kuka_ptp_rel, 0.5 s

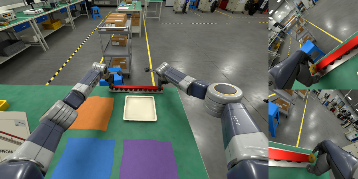R joints 11 82 -99 33 61 -56 60, 746 -190 56, 0 -1 -100, 91 -42 0, 28, tips 15 17 124, 15 76 126, 7 43 74, -10 40 66, -22 39 59. L joints 8 71 -51 28 40 -53 12, 760 162 56, 0 0 -100, -100 7 0, 27, tips 15 -17 124, 15 -76 126, 6 -43 74, -10 -40 66, -22 -39 59. Torso joints 524. Base. Head 0 43. Camera 118 0 611, 73 0 -68, 0 -100 0

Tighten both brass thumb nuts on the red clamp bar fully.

R: PTP_REL {A1 4.58, A2 -0.27, A3 1.47, A4 3.54, A5 5.29, A6 6.39, A7 -16.30}
R: GRIP(27.6)
L: PTP_REL {A1 -3.68, A2 1.43, A3 -2.73, A4 -2.84, A5 -10.01, A6 -3.34, A7 23.28}
L: GRIP(27.7)
